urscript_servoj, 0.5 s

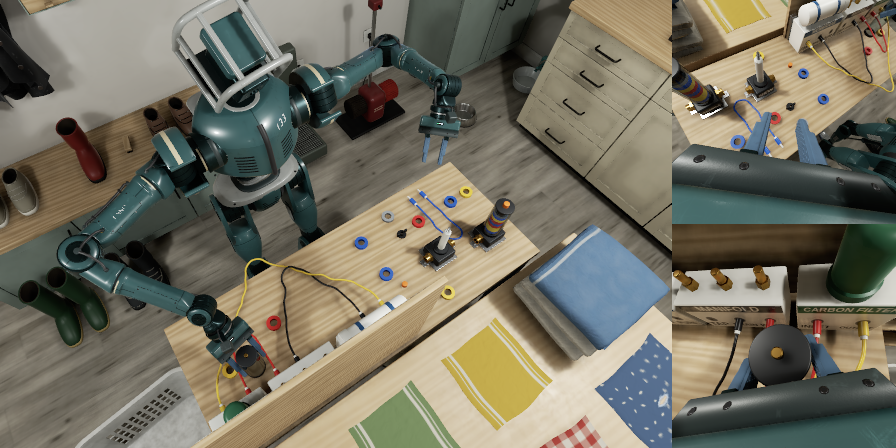R joints 99 69 -124 110 -129 32 50, 527 -320 103, 64 15 -76, 24 -97 1, 57. L joints 113 107 -99 115 -66 73 -39, 366 415 265, 44 -47 -77, -72 -69 1, 35. Torso joints 484. Base. Camera 862 -261 1264, -42 27 -87, 57 82 -1
servoj([1.7314, 1.2085, -2.1603, 1.9114, -2.2589, 0.5630, 0.8734]) # right
rq_move(122) # right
servoj([1.9764, 1.8725, -1.7267, 2.0007, -1.1502, 1.2794, -0.6724]) # left
rq_move(174) # left
set_torso([0.484])
set_base([0.000, 0.000, 0.0000])

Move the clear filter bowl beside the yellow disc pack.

rq_move(60) # right
set_base([0.000, 0.000, 0.0003])
